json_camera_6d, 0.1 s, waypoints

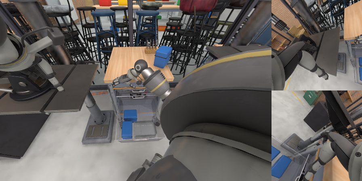R -80 -17 614, -6 60 80, -100 -4 -5, 81, tips 12 -31 89, 18 110 90, 3 111 91, -10 111 88, -26 106 69. L -246 -30 279, 3 61 79, 70 55 -45, 81, tips 13 10 103, 18 -89 104, 3 -90 105, -11 -90 102, -24 -88 86. Head -48 47. Camera 1258, 0 -68 -73
{"right": {"position": [-0.080, -0.017, 0.614], "rotation": [-0.001, 0.800, -0.600, -0.998, -0.039, -0.051], "gripper": 0.081, "thumb": [0.012, -0.031, 0.089], "index": [0.018, 0.110, 0.090], "middle": [0.003, 0.111, 0.091], "ring": [-0.010, 0.111, 0.088], "little": [-0.026, 0.106, 0.069]}, "left": {"position": [-0.246, -0.030, 0.279], "rotation": [0.713, -0.568, 0.410, 0.700, 0.552, -0.453], "gripper": 0.081, "thumb": [0.013, 0.010, 0.103], "index": [0.018, -0.089, 0.104], "middle": [0.003, -0.090, 0.105], "ring": [-0.011, -0.090, 0.102], "little": [-0.024, -0.088, 0.086]}, "head": [-0.833, 0.824]}

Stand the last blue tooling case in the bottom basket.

{"right": {"position": [-0.044, -0.086, 0.596], "rotation": [-0.074, 0.796, -0.600, -0.995, -0.096, -0.004], "gripper": 0.081, "thumb": [0.012, -0.030, 0.090], "index": [0.018, 0.110, 0.090], "middle": [0.003, 0.111, 0.091], "ring": [-0.010, 0.111, 0.088], "little": [-0.026, 0.106, 0.070]}, "left": {"position": [-0.246, -0.030, 0.279], "rotation": [0.713, -0.568, 0.411, 0.700, 0.551, -0.453], "gripper": 0.081, "thumb": [0.013, 0.010, 0.103], "index": [0.018, -0.089, 0.104], "middle": [0.003, -0.090, 0.105], "ring": [-0.011, -0.090, 0.102], "little": [-0.024, -0.088, 0.086]}, "head": [-0.832, 0.827]}
